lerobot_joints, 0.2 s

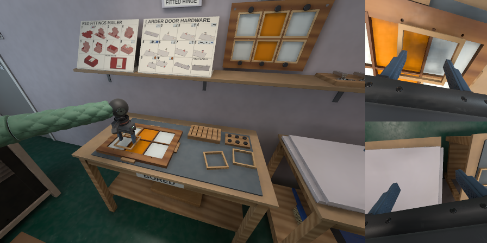R joints -59 85 81 126 101 -109 33, 484 -559 286, 0 0 -100, 0 100 0, 110. L joints 84 66 -89 114 82 -87 39, 701 379 66, 5 4 -100, 16 99 4, 73. Torso joints 442. Base. Head 6 32. Camera 146 8 563, 84 9 -54, 10 -99 0
{"right_j1.pos": -58.7, "right_j2.pos": 85.3, "right_j3.pos": 81.2, "right_j4.pos": 125.7, "right_j5.pos": 101.4, "right_j6.pos": -109.4, "right_j7.pos": 33.1, "right_grip.pos": 100, "left_j1.pos": 84.3, "left_j2.pos": 65.5, "left_j3.pos": -89.1, "left_j4.pos": 113.7, "left_j5.pos": 82.5, "left_j6.pos": -86.6, "left_j7.pos": 39.2, "left_grip.pos": 66, "t1.pos": 442.5, "forward.pos": 0.0, "left.pos": 0.0, "turn_left.pos": 0.0, "pan.pos": 5.9, "tilt.pos": 32.0}

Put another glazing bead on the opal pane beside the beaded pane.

{"right_j1.pos": -58.6, "right_j2.pos": 85.3, "right_j3.pos": 81.2, "right_j4.pos": 125.7, "right_j5.pos": 101.4, "right_j6.pos": -109.4, "right_j7.pos": 33.2, "right_grip.pos": 100, "left_j1.pos": 83.7, "left_j2.pos": 67.5, "left_j3.pos": -88.4, "left_j4.pos": 110.4, "left_j5.pos": 82.3, "left_j6.pos": -86.1, "left_j7.pos": 33.6, "left_grip.pos": 69, "t1.pos": 442.5, "forward.pos": 0.0, "left.pos": 0.0, "turn_left.pos": 0.0, "pan.pos": 5.9, "tilt.pos": 32.0}
